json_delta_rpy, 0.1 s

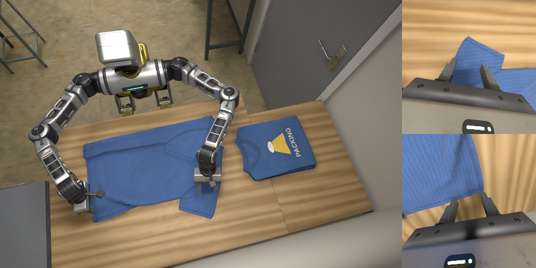R 579 -261 104, 14 1 -99, 99 2 14, 53. L 634 225 97, 53 -8 -85, -23 -97 -5, 55. Base. Camera 804 125 1223, -36 11 -93, 22 97 3

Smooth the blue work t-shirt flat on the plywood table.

{"base": {"forward": 8.1, "left": 0.0, "turn_left": 0.2}}
